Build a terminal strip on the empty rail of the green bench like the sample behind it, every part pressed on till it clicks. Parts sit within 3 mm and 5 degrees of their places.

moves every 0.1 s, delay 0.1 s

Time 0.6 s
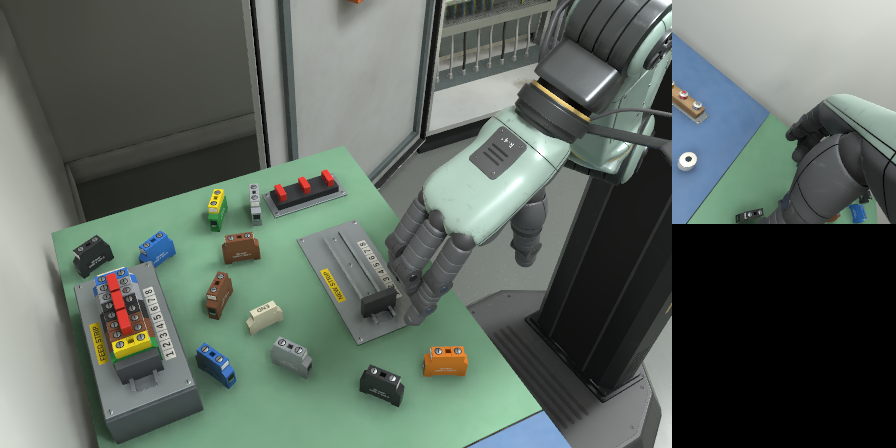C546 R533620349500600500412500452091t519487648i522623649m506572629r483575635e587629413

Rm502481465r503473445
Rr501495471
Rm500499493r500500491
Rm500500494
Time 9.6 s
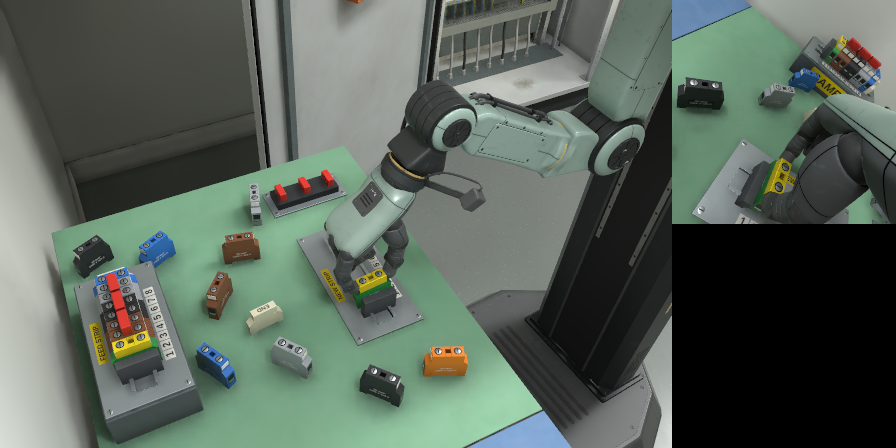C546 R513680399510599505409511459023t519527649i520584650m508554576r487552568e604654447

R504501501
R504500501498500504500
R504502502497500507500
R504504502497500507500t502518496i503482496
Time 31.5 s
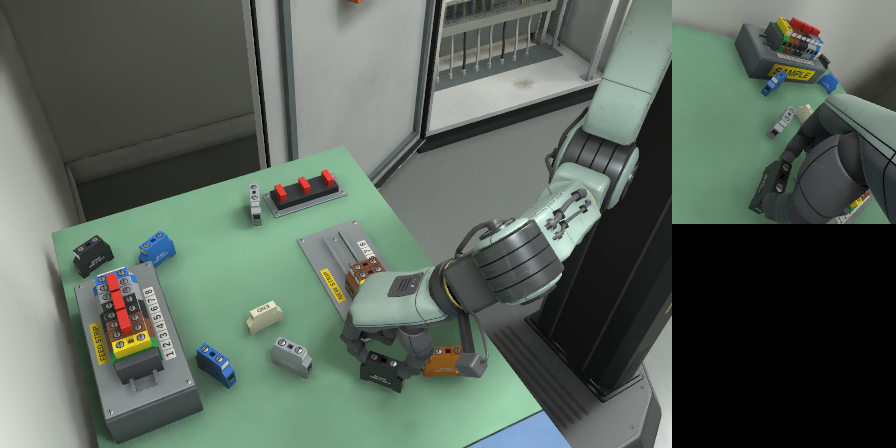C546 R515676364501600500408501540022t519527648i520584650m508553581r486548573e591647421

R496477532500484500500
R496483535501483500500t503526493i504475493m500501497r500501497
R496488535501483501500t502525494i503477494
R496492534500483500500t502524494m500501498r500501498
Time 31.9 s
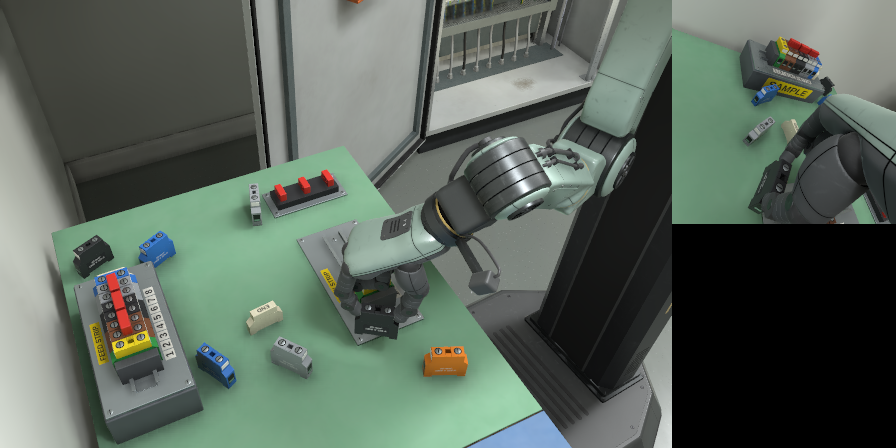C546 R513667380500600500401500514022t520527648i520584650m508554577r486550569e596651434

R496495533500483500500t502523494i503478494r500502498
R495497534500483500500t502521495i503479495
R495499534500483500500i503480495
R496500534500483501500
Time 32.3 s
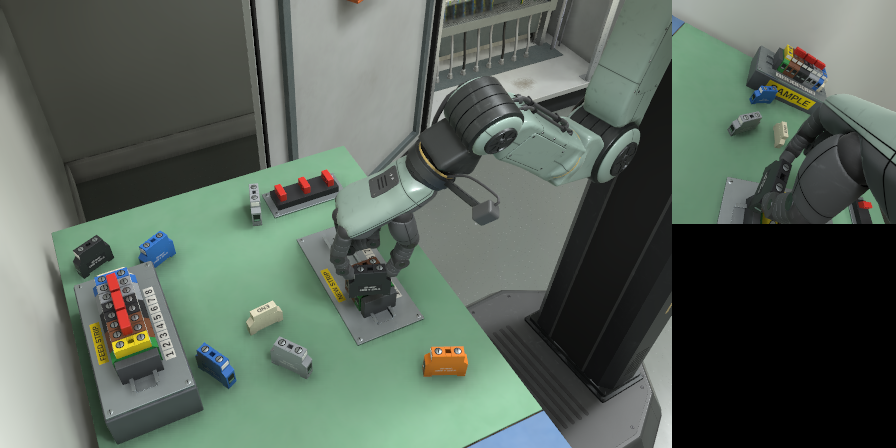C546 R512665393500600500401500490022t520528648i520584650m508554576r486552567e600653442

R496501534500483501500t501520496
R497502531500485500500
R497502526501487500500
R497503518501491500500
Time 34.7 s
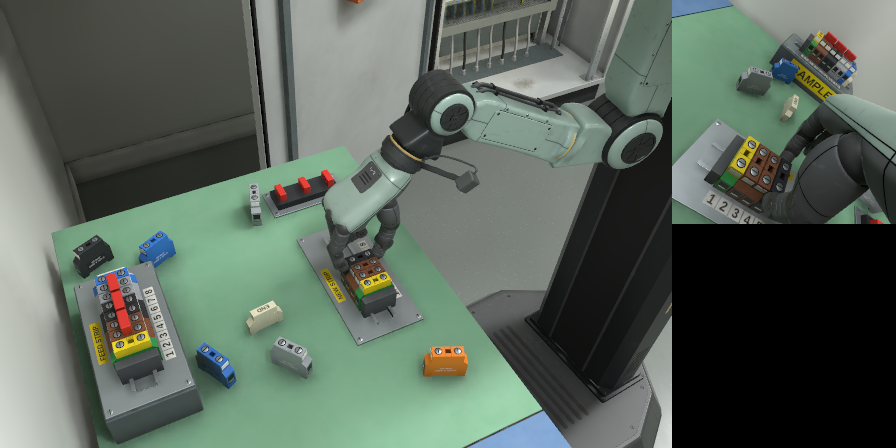C546 R510682411500600501409500459022t520528648i520585650m508554576r486552567e612654451

R500516500t503524494i503477494
R500516500500500499500t502529493i504473492
R501510500t503534490i505469490
R501503500t503535489i505467489
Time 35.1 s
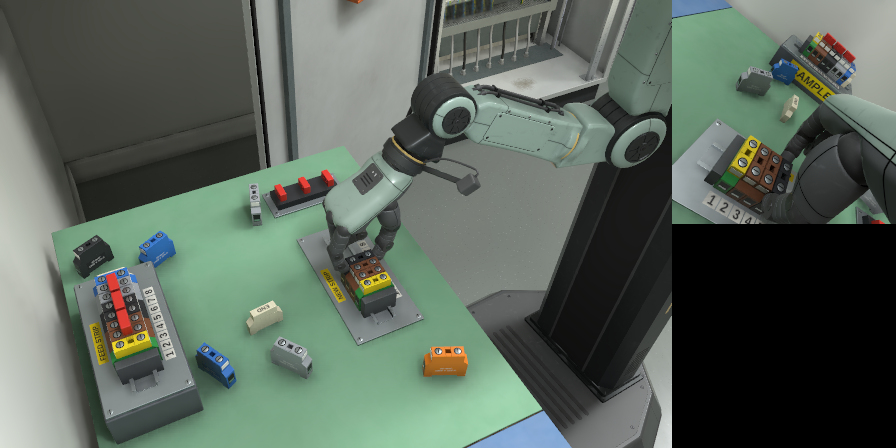C546 R510682411498600500409498459022t520527648i520583649m508554576r486552567e613654452

R500499500i505467489
R500496500t503534490i505468490
R501495500t503532491i505471491
Rt503528492i504474492
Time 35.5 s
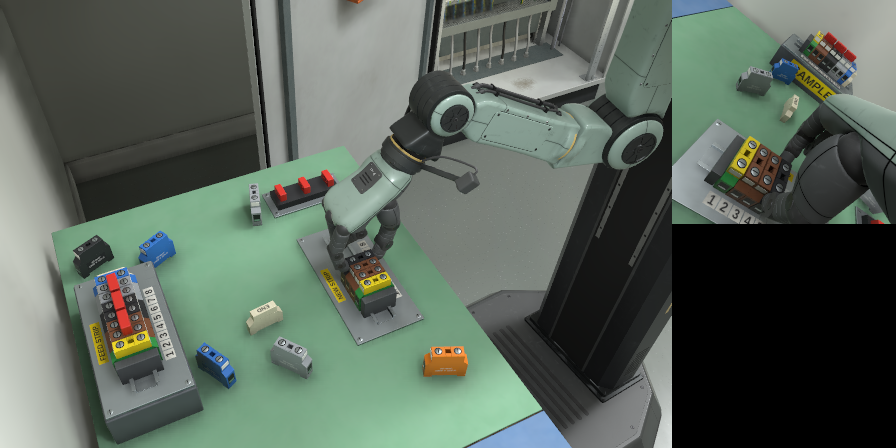C546 R510682411500600500409500459022t520527649i520584650m508554576r486552567e613654451

R500496500t502522494i503478494
Rt501517496i502483496
Rt501512498i501488498
R500498500t500504499i500496499
Rt500501500i501500500
Rt500501500i500501500
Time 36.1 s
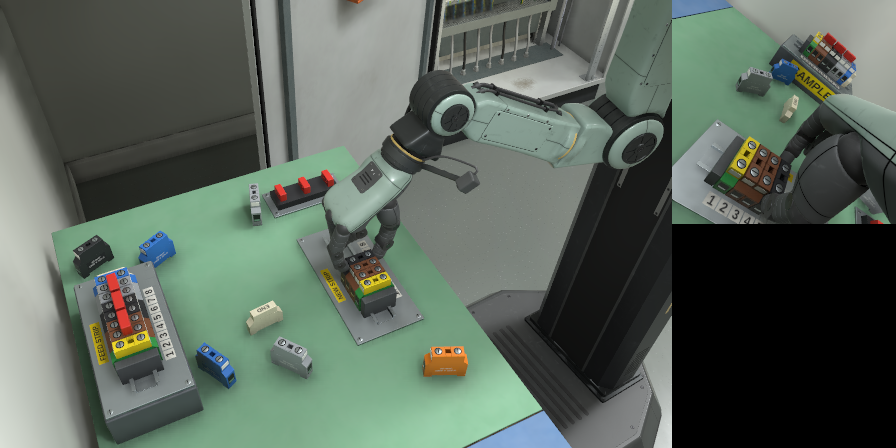C546 R510681411500600500409500459025t519525649i520585650m508554576r486552567e613654451

R500495500t500500499
R501488500i500501500
R499483501t500498500i500503500
R491485503500499499500t500494500i500506499m500499504r500498504
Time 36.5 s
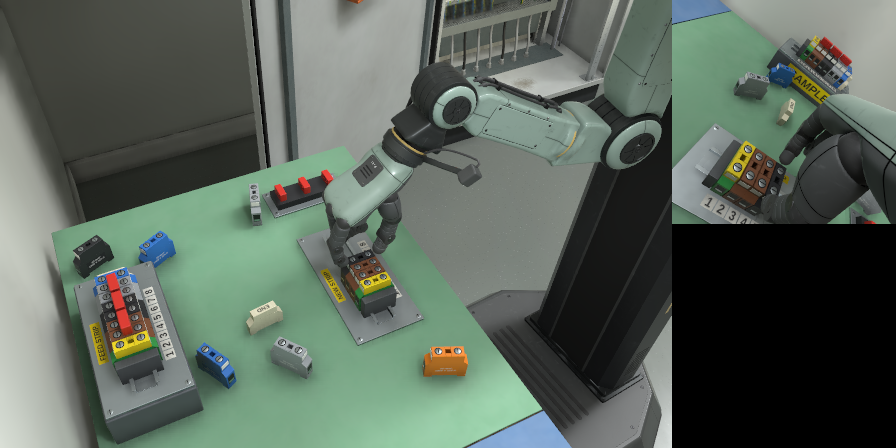C546 R510677411499600500409500459026t519525648i520587650m508554576r486552567e611654451

R481488505500497499500t500492501i499509500m500499507r500497507
R469493509500495500500t500494500i499506500m500500507r500497508
R459496512500494500500t500497500m499500507r500499507
R453498514500493500500m499500506r500500505
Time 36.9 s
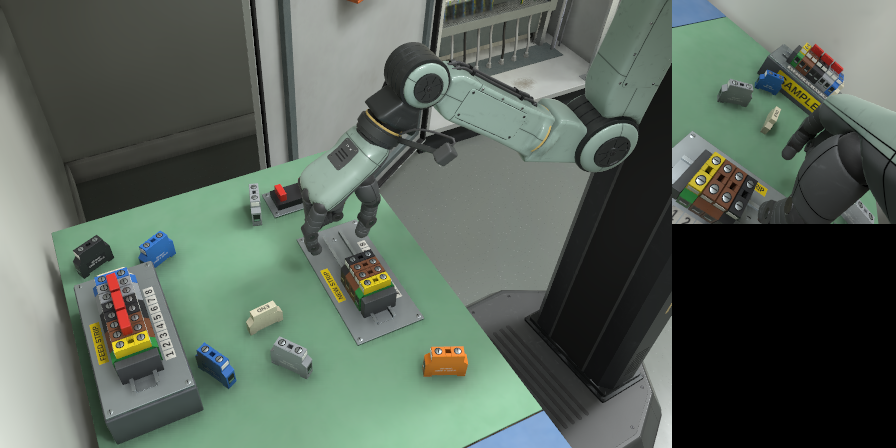C546 R499673414500600500411500454037t519518649i519595650m508553583r486549575e602654449

R450500514500492500500m500499505r500500504
R449501515500492500500
R448502515500492501500
R448503515500492501500m500500501
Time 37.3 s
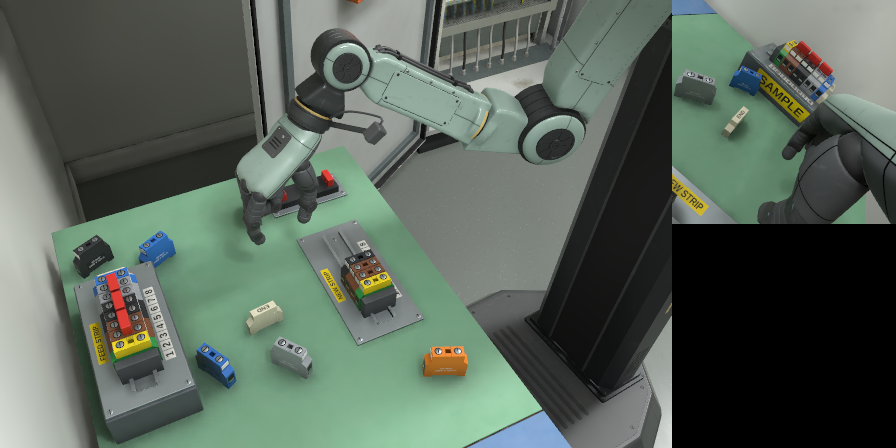C546 R477673421501600500417501444037t519517649i519595650m508552589r486549579e581649448

R449503515500493501500
R452503514500493501500
R455503513500493501500
R458503512500494501500
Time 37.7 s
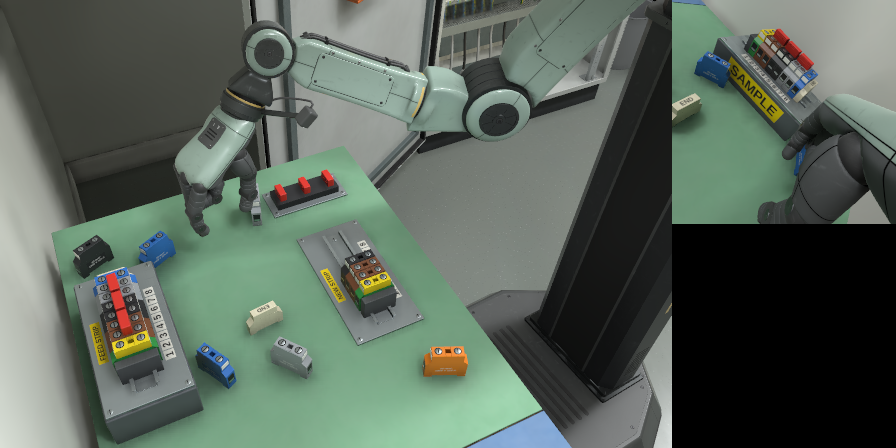C546 R455675427501600500425501434037t519517649i519595650m508552590r486549580e560640451

R462503510500495501500
R465503509500495501500
R468503509501495501500
R473503507501496501500
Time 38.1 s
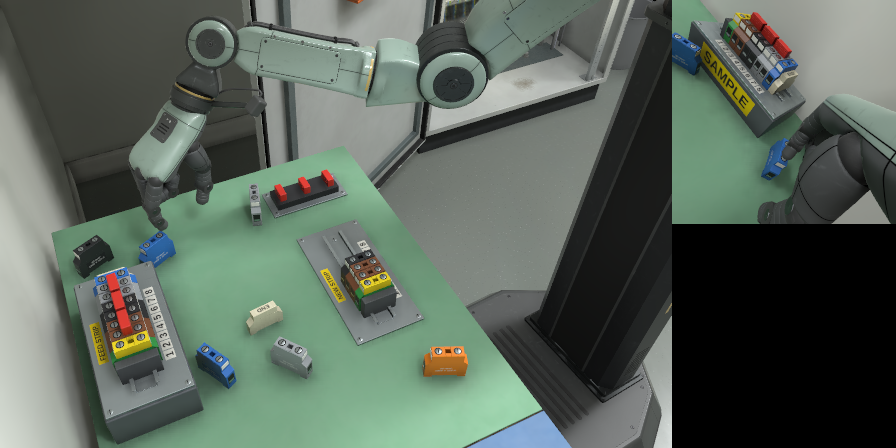C546 R438676432501600500431501428037t519517649i519595650m508552590r486549580e543627454

R481503505500497501500
R489503503
hold
R499500500
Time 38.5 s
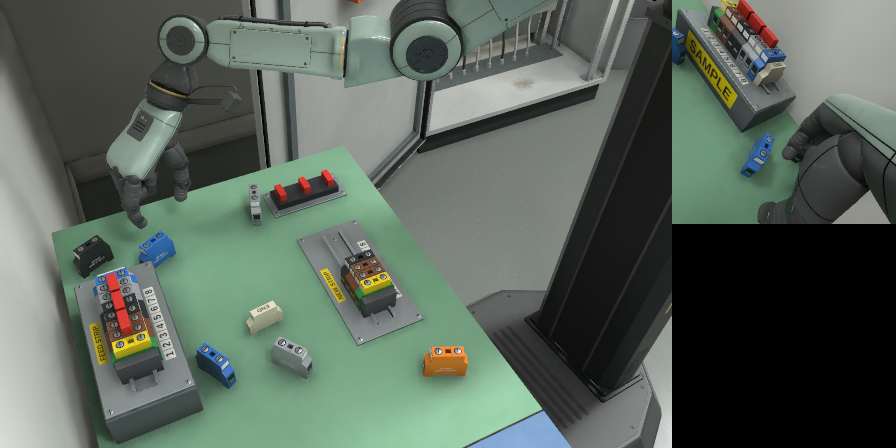C546 R431677435501600500434501425037t519517649i519595650m508552590r486549580e533616456

hold
hold
B501500500
B509500500
B523500500
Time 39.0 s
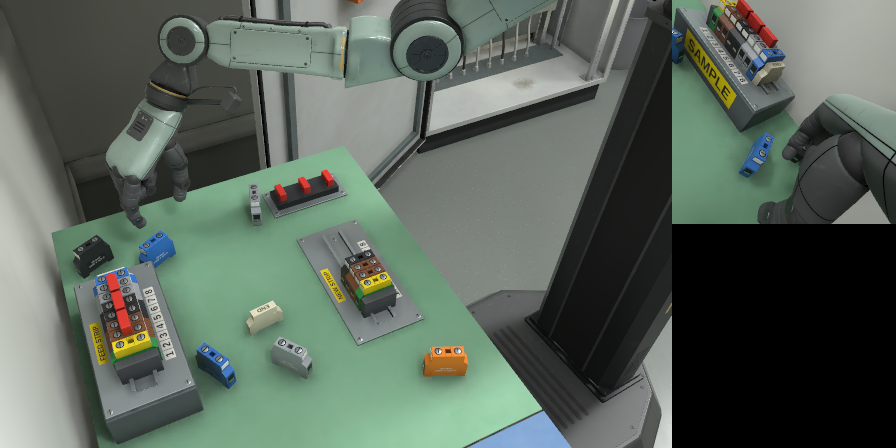C546 R431677435500600500433500425037t519517649i519595650m508552590r486549580e533616456

B536500500
B544500500
B547500499
B544500499
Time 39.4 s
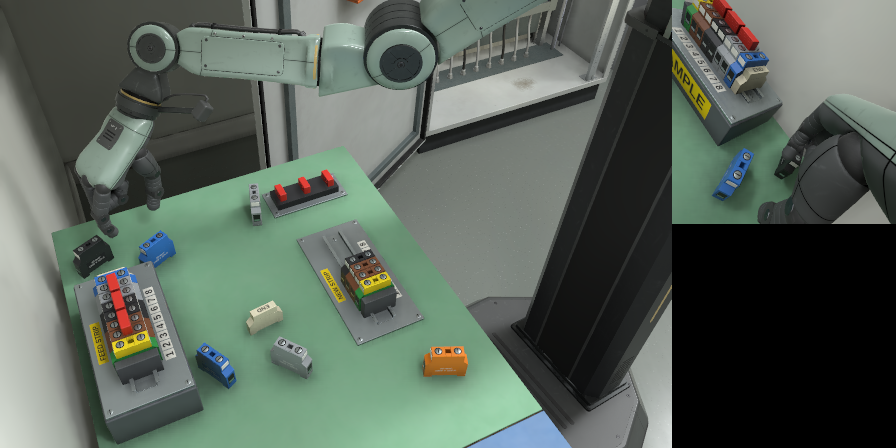C546 R418677428500600500433500425037t519517649i519595650m508552590r486549580e521616449

B535500500
B522500500
B509500500
hold
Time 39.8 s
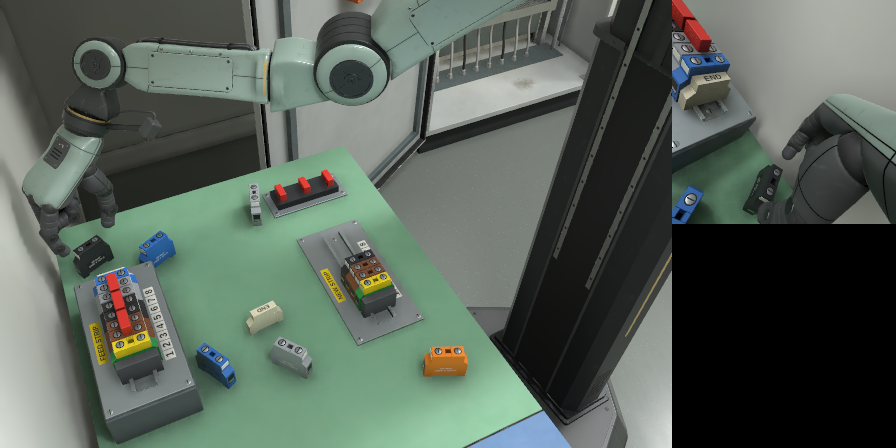C546 R404677420501600500433501426037t519517649i519595650m508552590r486549580e507616442

hold
R501499500
hold
hold
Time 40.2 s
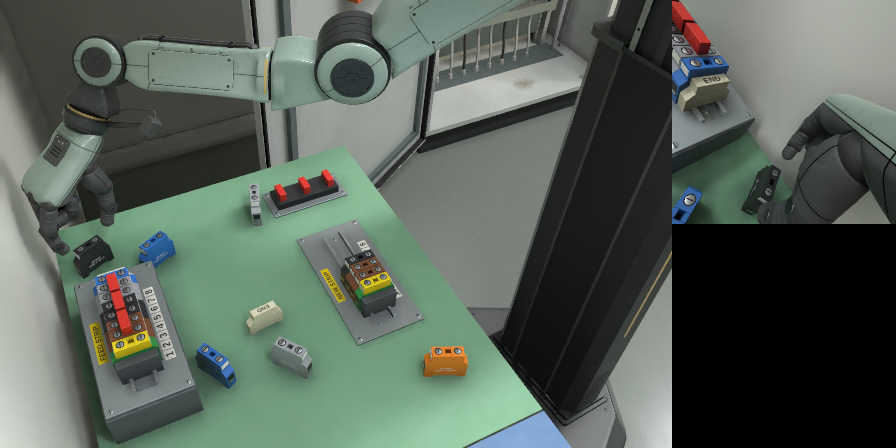C546 R405676421500600500433500426037t519517649i519595650m508552590r486549580e506616442

hold
hold
R501503501500499500500t500502500i500498500
R501508501500498501500t500505500i500495500m500500499
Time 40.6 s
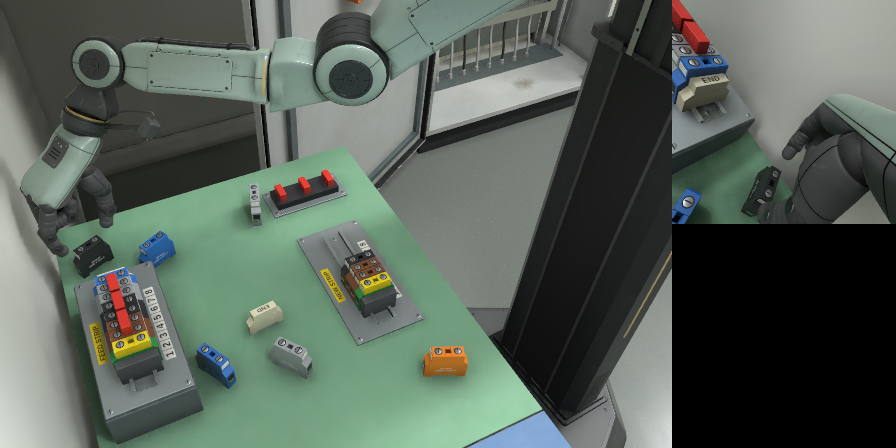C546 R405677420500600500433500425037t519517649i519595650m508552590r486549580e506616442

R500513501t500501500i500499500m500501500
R500514500t500503500i500497500
R500509500t500505500i500495500m500500501
R500504500500500500500t500509500
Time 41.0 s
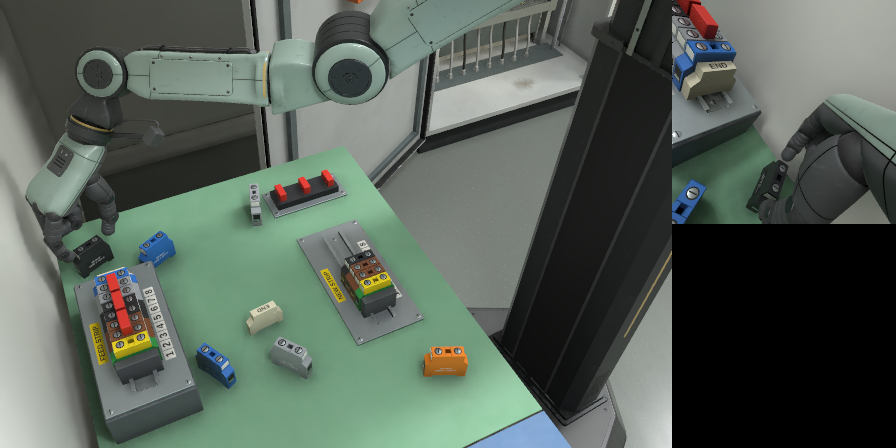C546 R405682421500600500435500424033t519520649i519592650m508553589r486549580e506616442

Rt500504500i500494500
Rt500503500i501494500
Rt500504499i501494499m500500499
Rt501515497i502486497m500500497r500500497
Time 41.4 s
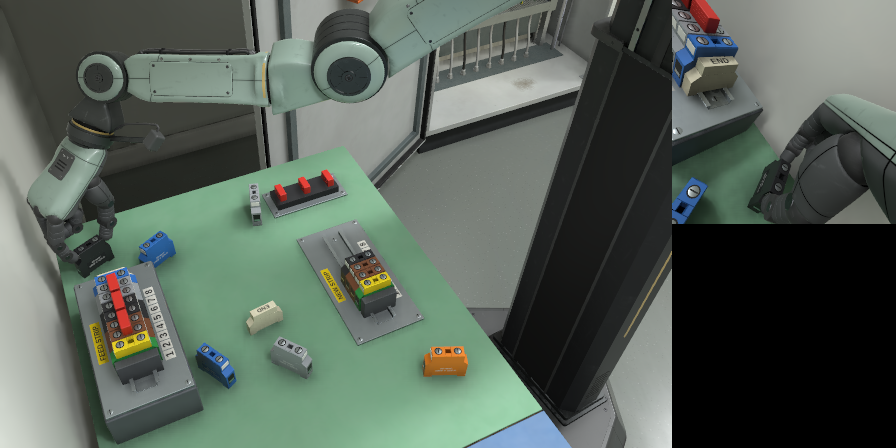C546 R404683421500600500435500424024t519526649i520586650m508552590r486549580e506615442

R501499500t502525493i503477493m500499496r500500496
R500491500t503528492i504474492m500500496
R501483500t503528492i504473492m500500496r500500497
R506476501500502500500m500500496r500500497
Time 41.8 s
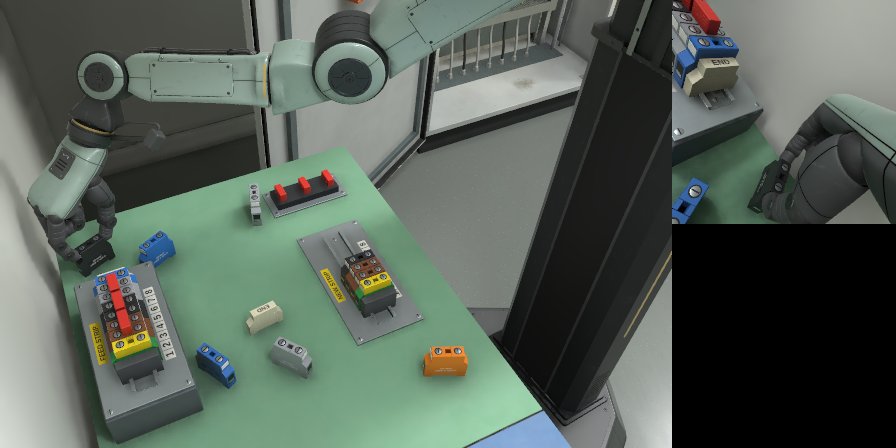C546 R405682421500600500435500424021t520528648i520584650m508552586r486549576e506616442

R513474503500504500500m500500496r500500497
R520478505500506500500t502527493m500500496r500501497
R525483505500507499500t502526493i504474493m500500496r500501497
R527486505500508499500
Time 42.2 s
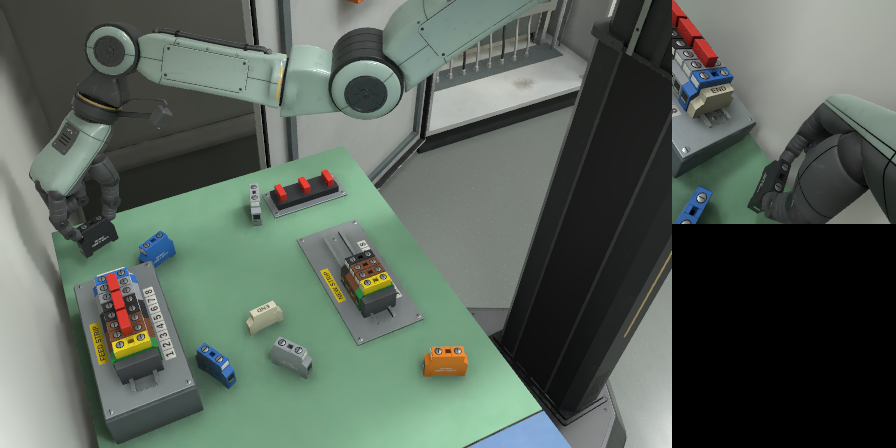C546 R411670422499600500429500429021t520528648i520584650m508552580r486549572e516626442

R530488506500509499500t502524494i504476494m500501497r500501497
R534491508500510499500t502523494i503478494
R538493508500511500500t502521495i503479495m500501498r500501498
R543495509500513499500t502519495i503480495m500501499r500501498
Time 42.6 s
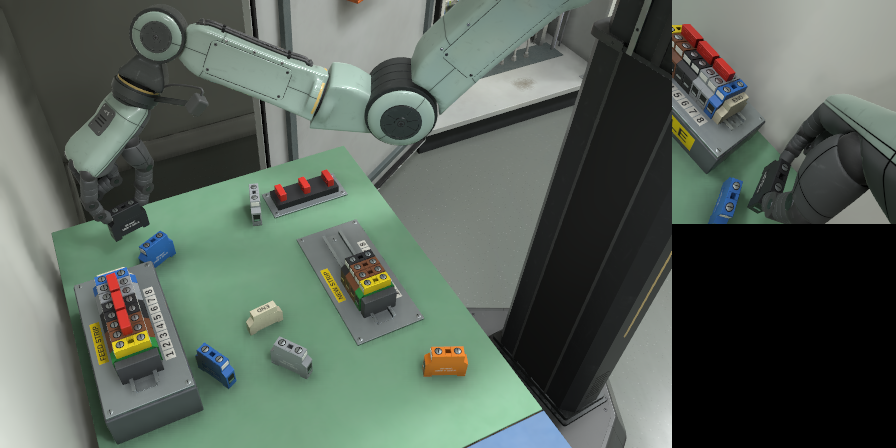C546 R423666425499600500421500438022t520528648i520585650m508553577r486550569e526635441

R547497510500514499500t502519496i503481495r500501499
R549499511500514499500
R550501511500515499500t501521495i503479495
R551502511500515499500t502523494i503479494
